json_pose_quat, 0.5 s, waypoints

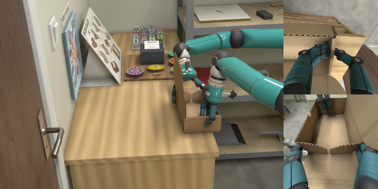R 623 -94 35, -9 83 -55, 99 11 1, 126, tips 0 -81 142, 12 75 146, -12 70 148. L 594 109 45, 21 10 -97, -6 99 9, 5, tips 0 11 143, 12 -11 145, -12 -11 145. Base. Camera 820 1253 801, 0 -88 -48, -100 2 -4
{"right": {"position": [0.623, -0.094, 0.035], "rotation": [0.349, -0.584, -0.659, -0.319], "gripper": 0.126, "thumb": [0.000, -0.081, 0.142], "index": [0.012, 0.075, 0.146], "middle": [-0.012, 0.070, 0.148]}, "left": {"position": [0.594, 0.109, 0.045], "rotation": [0.107, -0.028, 0.993, 0.047], "gripper": 0.005, "thumb": [0.000, 0.011, 0.143], "index": [0.012, -0.011, 0.145], "middle": [-0.012, -0.011, 0.145]}, "base": [0.000, 0.000, 0.000]}

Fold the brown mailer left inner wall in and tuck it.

{"right": {"position": [0.620, -0.116, 0.044], "rotation": [0.343, -0.591, -0.657, -0.318], "index": [0.012, 0.079, 0.144], "middle": [-0.012, 0.078, 0.144]}, "left": {"position": [0.593, 0.110, 0.034], "rotation": [0.152, -0.013, 0.988, -0.019], "gripper": 0.000, "thumb": [0.000, 0.006, 0.142], "index": [0.012, -0.010, 0.145], "middle": [-0.012, -0.009, 0.145]}}
